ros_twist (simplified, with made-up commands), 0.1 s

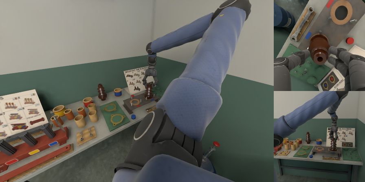R 276 -900 194, 2 0 -100, 100 -5 2, 50, tips 0 -38 176, 15 35 178, -15 35 178. Base. Head -68 32. Camera 85 -92 640, 32 -78 -53, -93 -38 0

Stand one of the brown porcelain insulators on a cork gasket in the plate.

twist: {linear: {x: 0.000, y: -0.003, z: 0.004}, angular: {x: 0.00, y: 0.00, z: 0.00}}
gripper: {position: 0.063}
thumb: {thumb_x: 0.000, thumb_y: 0.000, thumb_z: 0.000}
index: {index_x: 0.000, index_y: 0.000, index_z: 0.000}
middle: {middle_x: 0.000, middle_y: -0.015, middle_z: 0.005}
cmd_vel: {linear: {x: 0.000, y: 0.000}, angular: {z: 0.00}}
head: {pan: 0.00, tilt: 0.00}
